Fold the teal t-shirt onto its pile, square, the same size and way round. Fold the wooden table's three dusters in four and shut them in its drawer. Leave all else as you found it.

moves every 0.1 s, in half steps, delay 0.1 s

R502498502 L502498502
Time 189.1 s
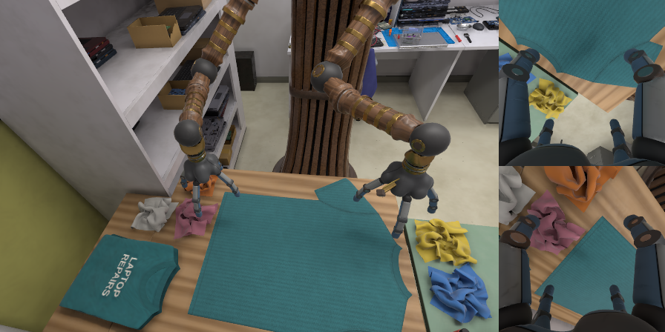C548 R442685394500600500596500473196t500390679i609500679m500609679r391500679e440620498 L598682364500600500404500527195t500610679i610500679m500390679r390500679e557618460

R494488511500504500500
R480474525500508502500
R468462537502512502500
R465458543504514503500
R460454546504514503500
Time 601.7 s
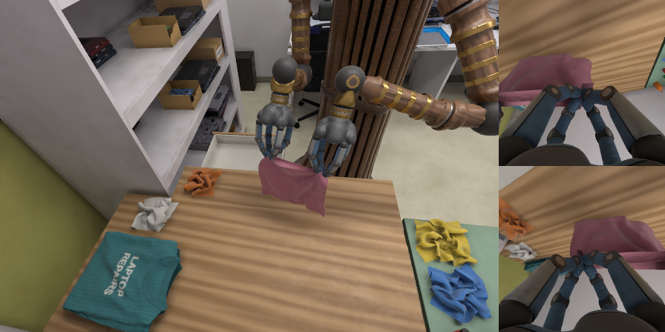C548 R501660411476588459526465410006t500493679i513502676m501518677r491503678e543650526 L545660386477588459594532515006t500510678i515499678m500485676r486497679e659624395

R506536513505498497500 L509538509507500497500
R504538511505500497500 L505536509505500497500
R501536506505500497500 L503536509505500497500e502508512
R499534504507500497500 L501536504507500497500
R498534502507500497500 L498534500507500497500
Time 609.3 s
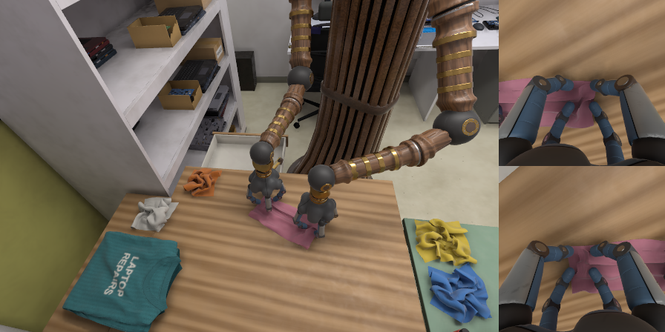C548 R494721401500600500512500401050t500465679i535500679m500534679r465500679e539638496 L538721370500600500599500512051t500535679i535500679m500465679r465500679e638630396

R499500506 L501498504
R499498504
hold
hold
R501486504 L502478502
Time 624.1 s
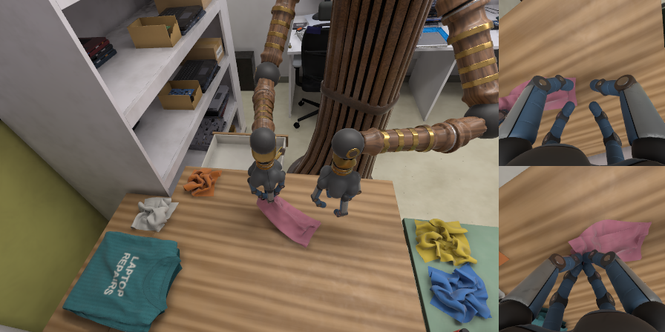C548 R496696390500600500517500401005t500490680i514500680m501514679r490499677e504630495 L553689373500600500599500512050t500535679i535500679m500466679r465500679e655624393

R506482501
R512466498498502498500
R516456499499504496500
R516454499499504496500
R512450498498502498500
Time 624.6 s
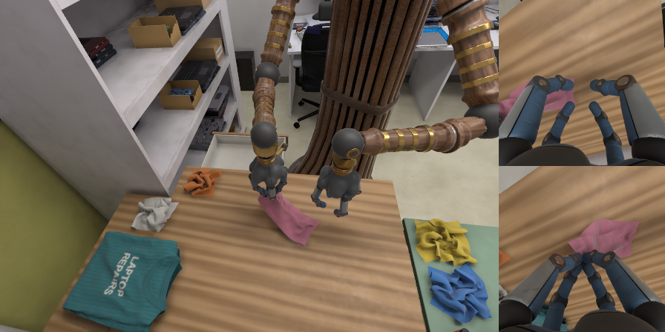C548 R499689389502600499515499401005t500490680i514500680m501514679r490499677e504630494 L553689373500600500599500512050t500535679i535500679m500466679r465500679e655624393

R512450500497502495500
R510450502497504495500
R506450503499504496500
R503450505497508493500
R500454512495512493500
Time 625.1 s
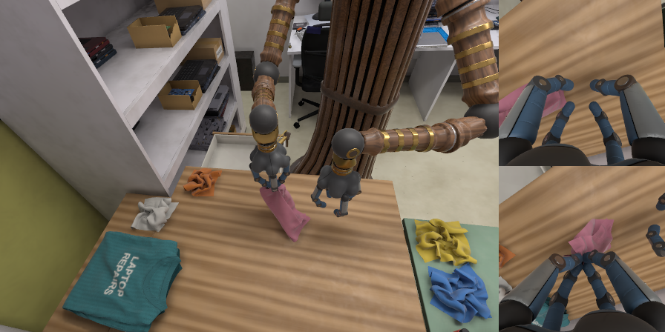C548 R502675388505600496512495401005t500490680i514500680m501514679r490499677e503629493 L553689373500600500599500512050t500535679i535500679m500466679r465500679e655624393

R500458522493514493500
R501460531493516493500
R498464536493516493500
R498468540493514491500
R498472538495512493500
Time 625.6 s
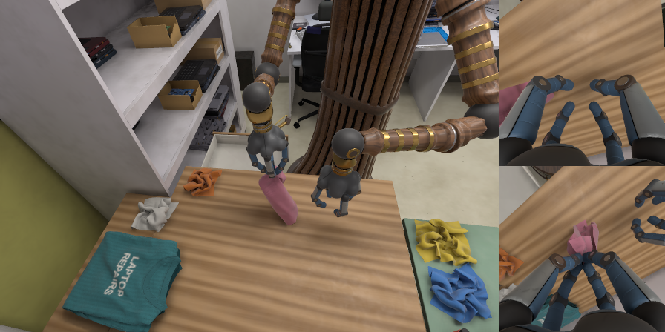C548 R502664395511599488497488401005t500490680i514500680m500514679r490499677e504633499 L553689373500600500599500512050t500535679i535500679m500466679r465500679e655624393

R497478532497510495500
R499486520499506496500
hold
R502500502500500500500
R500500502
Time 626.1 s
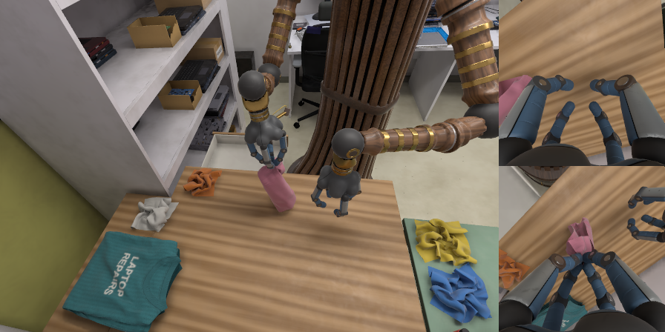C548 R502660400513598484490486402005t500490680i514500680m500514679r490499677e506636504 L553689373500600500599500512050t500535679i535500679m500466679r465500679e655624393

hold
hold
hold
hold
hold
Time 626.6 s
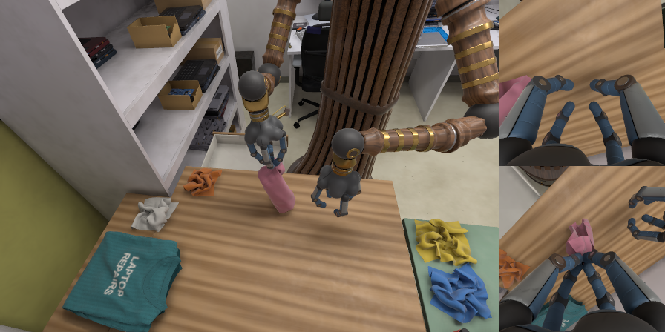C548 R502660400513598484490485402005t500490680i514500680m500514679r490499677e506636504 L553689373500600500599500512050t500535679i535500679m500466679r465500679e655624393

hold
hold
hold
hold
hold
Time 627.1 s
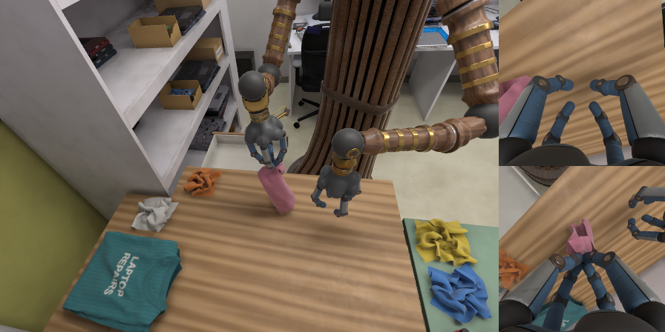C548 R502660400513598484490486402005t500490680i514500680m500514679r490499677e506636504 L553689373500600500599500512050t500535679i535500679m500466679r465500679e655624393

hold
R505498507500506500500 L516496503500506500500
R508498511498514500500 L530494503500512500500
R512496514498518500500 L540492502500516500500
R512496516498520500500 L544490503500520500500
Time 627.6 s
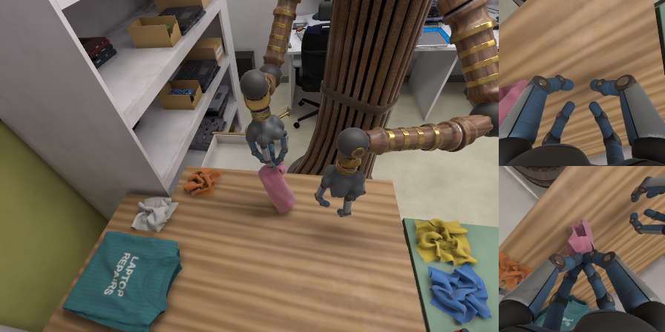C548 R503660401512598483483485403005t500490680i514500680m500514679r490499677e507637505 L557688373500600500600500506050t500535679i535500679m500466679r465500679e659622393

R510496516498522500500 L546492503502522500500
R511498518498524500500 L548490502502522500500
R511496518498524500500 L550490502500522500500
R511498518500526500500 L552490504500522498500
R511498518500526500500 L552492502500522498500
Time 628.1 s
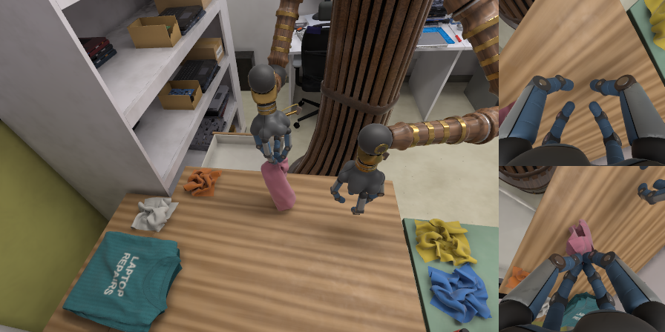C548 R506660405508597479462484409005t500490680i514500680m500514679r490499677e513641510 L571686373500600500599500485050t500535679i535500679m500466679r465500679e672615393

R514498516498524500500 L550492502500522500500
R514498516498522500500 L546490501500520500500
R510496516498520500500 L544492503502518500500
R508498513498518498500 L538492502502516500500
R506496511498516500500 L530494503500514500500
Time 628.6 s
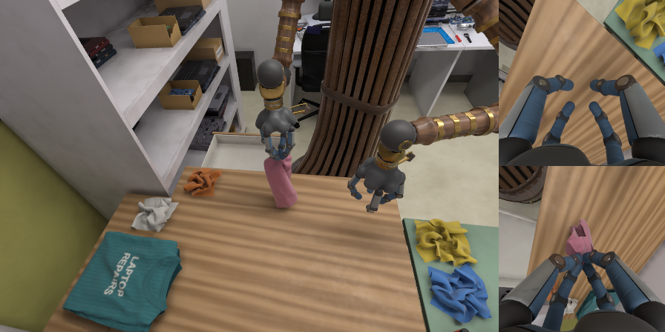C548 R509659408504597476443483420005t500490680i514500680m500514679r490499677e518644514 L584684372500600500594500466050t500535679i535500679m500466679r465500679e685607395

R505498509500508500500 L520496503
L506498503500502500500
R500498502500500500500 L500498502
R500498502
hold
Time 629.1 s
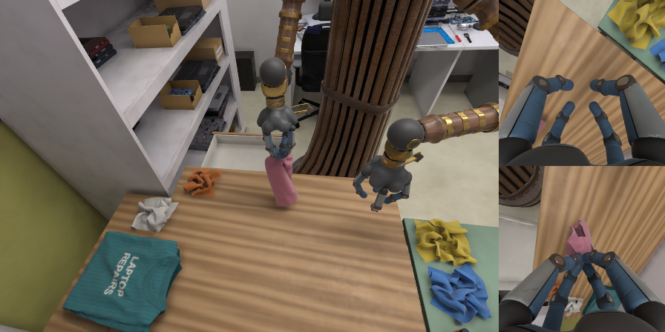C548 R510659409503597476439483423005t500490680i514500680m500514679r490499677e519645515 L587684372500600500592501461050t500535679i535500679m500466679r465500679e689603395

hold
R503504496
R502512488502502500500
R503518482e488492486
R503518480502500500500
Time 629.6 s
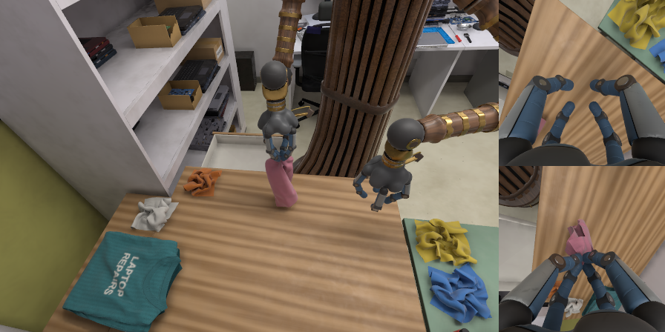C548 R510661407503597477438484423005t500490680i514500680m500514679r490499677e519644514 L587684373500600500592500461050t500535679i535500679m500466679r465500679e689603395

R502520478
R504522476502500500500
R506522477
R504522474502502500500
R504526472
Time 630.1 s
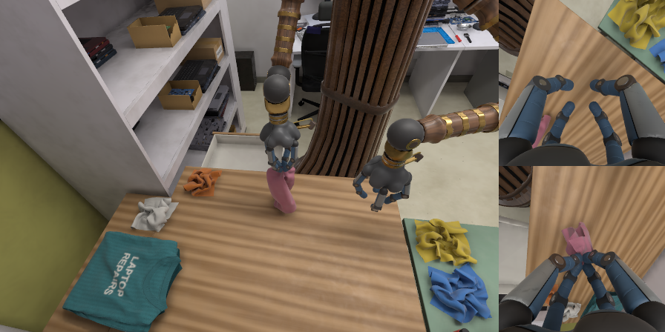C548 R511668400502598480438485423005t500490680i514500680m500514679r490499677e517642510 L587684372500600500592500461050t500535679i535500679m500466679r465500679e689603395

R505526470504500501500
R504526472504500501500
R505528470504500501500
R505528470504500501500
R503526470504500501500
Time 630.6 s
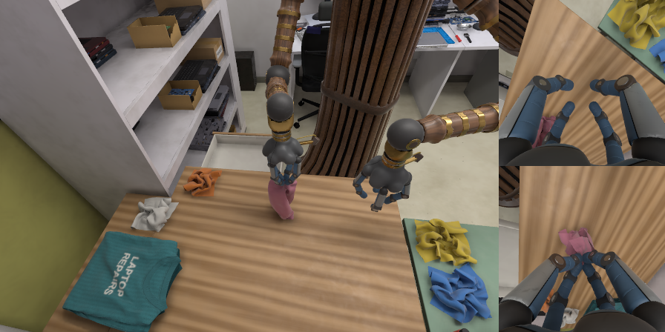C548 R512676391502599485438489422005t500490680i514501680m500514679r490499677e515638502 L587684372500600500592500461050t500535679i535500679m500466679r465500679e689603395

R505526468504500501500
R505526466504500501500
R503524466504500501500
R505522466502500500500
R505520468502500500500
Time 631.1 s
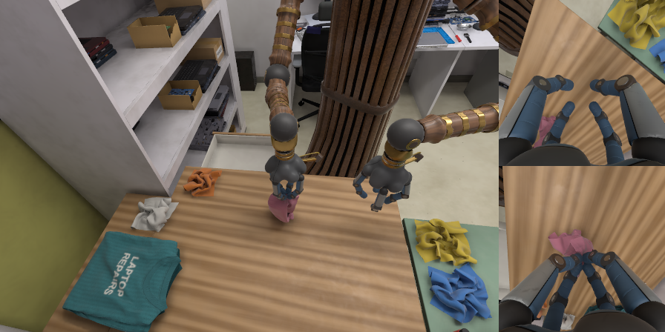C548 R513684381501599490438493422005t500490680i514501680m500514679r490499677e514632492 L587684372500600500592500461050t500535679i535500679m500466679r465500679e689603395

R505520468502500500500
R505520468502500500500
R505518468502500500500
R503516470502500500500
R504516472502500500500
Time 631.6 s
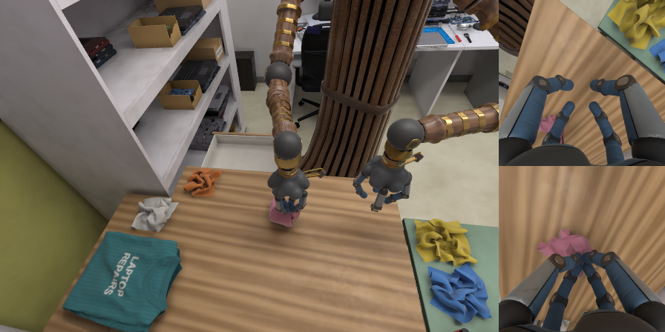C548 R514690371501600494438496422005t500490680i514501680m500514679r490499677e515625482 L587684372500600500592500461050t500535679i535500679m500466679r465500679e689603395

R504514472502500500500
R504512474
R504510476502500500500
R503508480
R504502488
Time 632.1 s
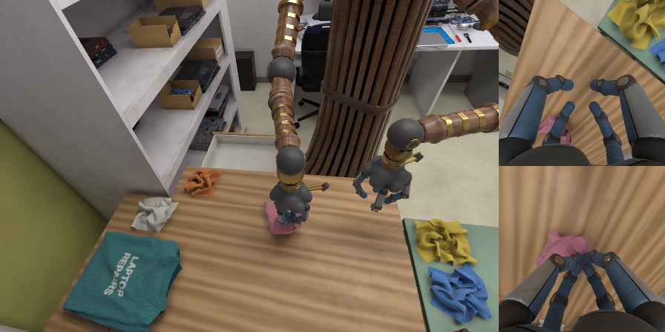C548 R515695363501600497438498421005t500490680i514501680m500514679r490499677e517615471 L587684372500600500592500461050t500535679i535500679m500466679r465500679e689603395

hold
hold
R499498504
hold
R500498502
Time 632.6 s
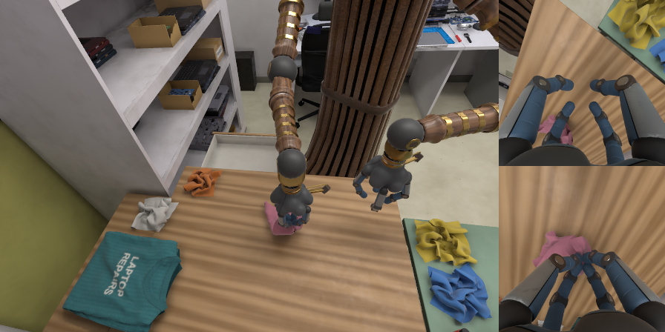C548 R516695362501600496438498421005t500490680i514501680m500514679r490499677e518613469 L587684373500600500592500461050t500535679i535500679m500466679r465500679e689603395

hold
hold
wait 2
R501498504
R507506505
R515514508502500502500
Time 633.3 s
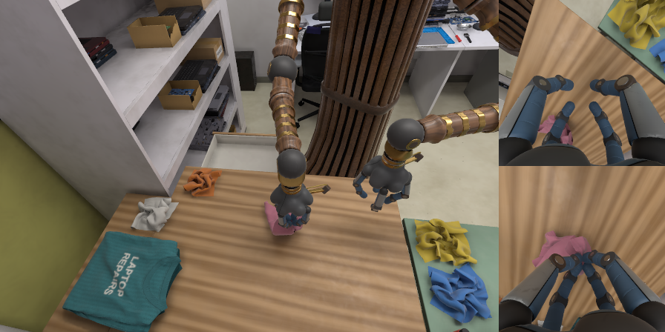C548 R516696362501600496438498421005t500490680i514501680m500514679r490499677e518613469 L587684372500600500592500461050t500535679i535500679m500466679r465500679e689603395

R521520509
R525524508502500500500
R527528510504498501500
R527526510
R526528512502500500500
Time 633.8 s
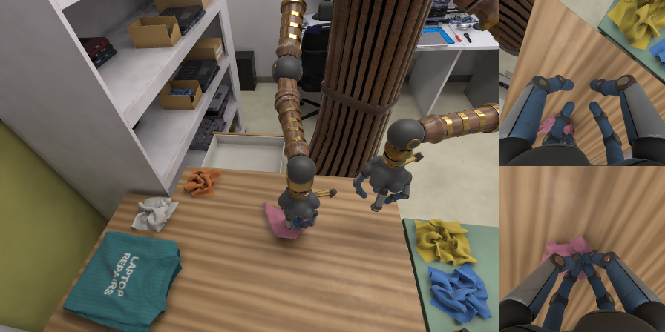C548 R522703363500600499439499421005t500490680i514501680m500514679r490499677e522613467 L587684372500600500592500461050t500535679i535500679m500466679r465500679e689603395

R526530514
R528530513
R528532513
R526530512
R524528514
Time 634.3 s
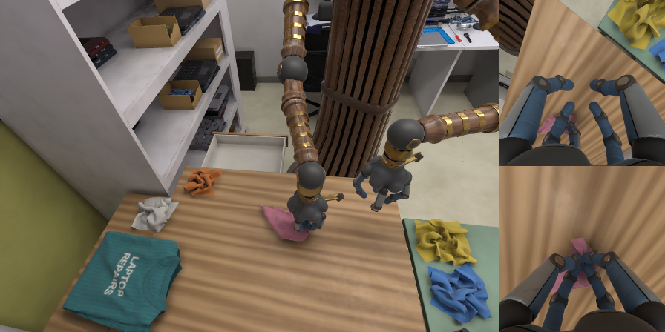C548 R530712366499600500439500421005t500490680i514501680m500514679r490499677e527613467 L587684372500600500592500461050t500535679i535500679m500466679r465500679e689603395

R522528514
R520526513
R518522511
R516518511
R509510508
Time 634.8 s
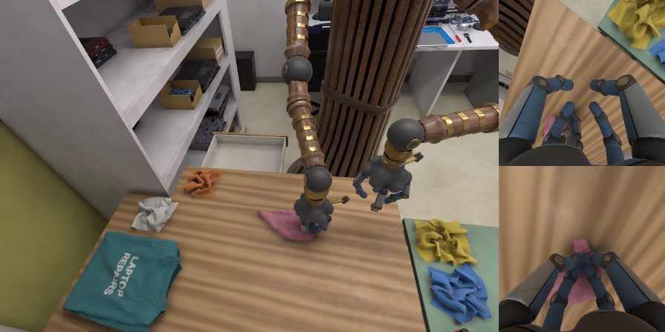C548 R535720368499600500439500421005t500490680i514501680m500514679r490499677e531614467 L587684372500600500592500461050t500535679i535500679m500466679r465500679e689604395

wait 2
Rt500518489i476499485m500477486
Rt500509493i485499490m500486490r509501493
Rt500491498i504499497m500504497r491501500
R501502508t500481499i517499499m500516500r479501502
Rt500481500i519499500m500519501r477501503
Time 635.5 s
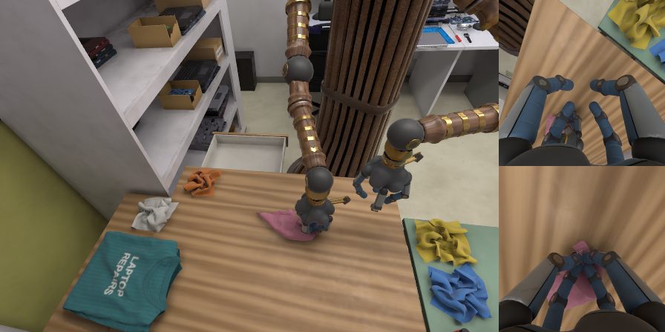C548 R536720368499600500439499421008t500488679i515501678m500515678r489499675e532614467 L587684372500600500592500461050t500535679i535500679m500466679r465500679e689604395

Rt500485501i517500502m500518502r481500503
Rt500494500i508500501m500513501r492500501
Ri505500501m500509501r498500501
Rr501500500
R501498504i501500501m500503501
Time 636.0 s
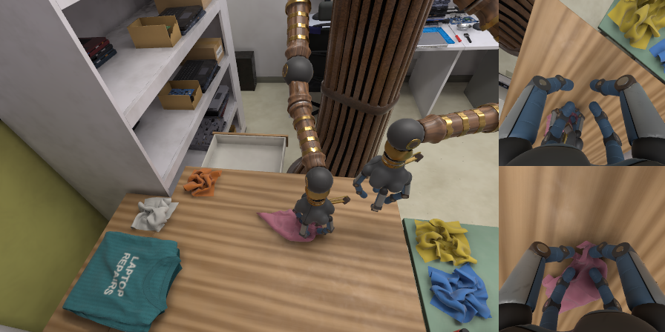C548 R536721368500600500439500421050t500467679i533500678m500536678r467500679e531614467 L587684372500600500592500461050t500535679i535500679m500466679r465500679e689604395

R501500504t500504498i494500498m500495498r506500497
R499500504t500510496i485500494m500485494r514500494
R499500504t500515493i479500490m500478490r520500490
Rt500511495
R501498504t500504499i494500498m500493498r506500498
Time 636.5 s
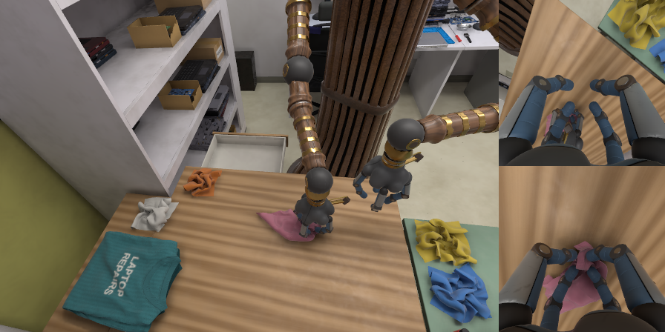C548 R536721368500600500439500421028t500477675i521500673m500525673r480500673e532614467 L587684372500600500592500461050t500535679i535500679m500466679r465500679e689604395

Rt500498502i503499503m500503503r497500503
R499500504t500496503i507500505m500507505r493500505
R499502504t500496503i507500505m500507505r493500505
Ri506500504m500506504r494500504
R501500504t500498502m500505503r495500503
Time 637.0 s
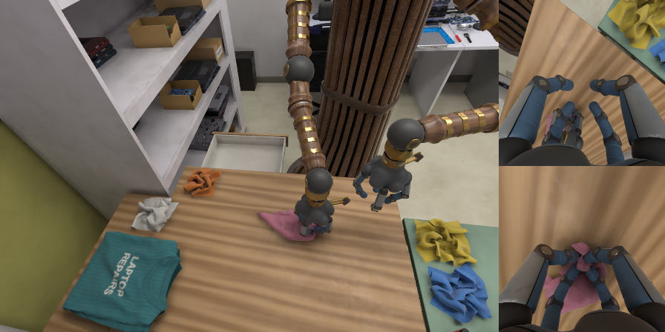C548 R536722368500600500439500421027t500477676i521500675m500523674r480500674e532613466 L587684372500600500592500461050t500535679i535500679m500466679r465500679e689604395

R499502506i504500502
Rt500499501m500505502
Ri504500502
Rr495500503
R499500506i504500502
hold
Rm500504502
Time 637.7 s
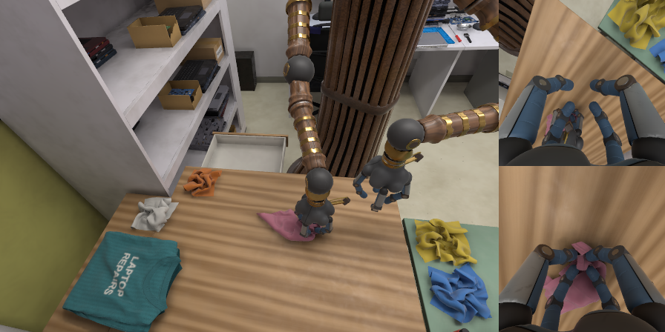C548 R536722368500600500439500421033t500475678i524500677m500527676r478500676e532613466 L587684372500600500592500461050t500535679i535500679m500466679r465500679e689604395

hold
Ri503500501
R499498506t500499501
R499480506
R499458506
R499446506t500494500i506500501m500503501r492500501
R499446506500498500500
R497452508500494500500t500495500
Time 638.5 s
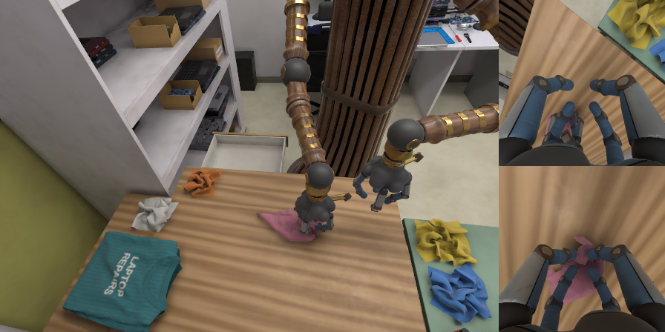C548 R536714368500600500439499421038t500473679i527500678m500530678r473500678e529617470 L587684372500600500592500461050t500535679i535500679m500466679r465500679e689604395

R491458509502488500500
R481464519502484500500
R471464530500484500500
R459466542500482500500
R447466550502480500500
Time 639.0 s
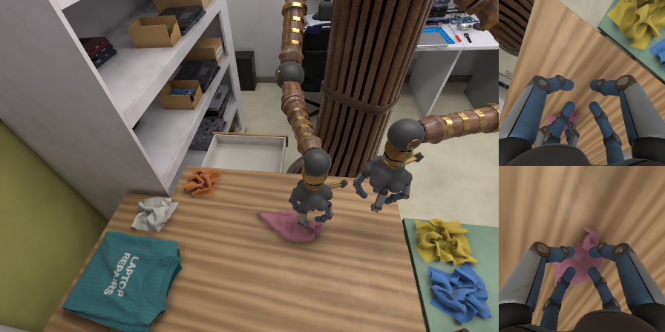C548 R532703372500600499448499415045t500468679i532500679m500532679r468500679e524623477 L587684372500600501592501461050t500535679i535500679m500466679r465500679e689604395

R438470559502480500500
R433472564502480500500
R430476568502480500500
R430478570502480500500
R432480568502480500500
